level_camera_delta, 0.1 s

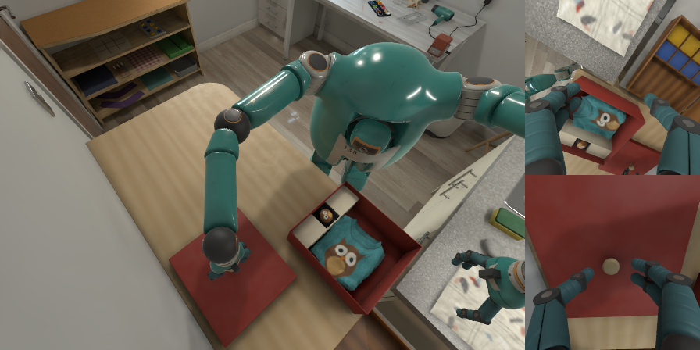R -81 731 119, -1 100 1, 76 1 65, 52, tips 0 -35 146, 12 34 147, -12 34 147. L 454 586 49, 1 100 1, -36 1 -93, 91, tips 0 55 145, 12 -53 147, -12 -53 147. Base. Camera 799, 1 87 49, 100 -1 0

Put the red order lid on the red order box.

R499510499500500500501t500500500i500500500m500500500 L500500500500500500501t500500500i500500500m500500500 B500500500
